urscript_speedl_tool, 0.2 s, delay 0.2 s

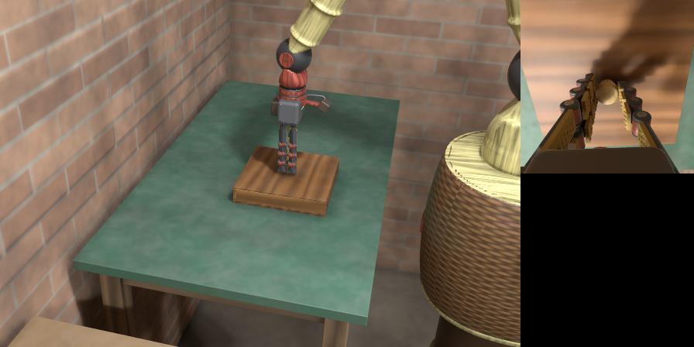R 90 729 1337, 1 100 0, 26 0 97, 28. Base. Camera 1601, 1 50 87, 100 -2 0

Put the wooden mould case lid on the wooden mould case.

speedl(in_tool([0.000, 0.000, 0.000, 0.00, 0.00, 0.00]), a=5)
rq_move(166)
set_base([0.000, 0.000, 0.00])
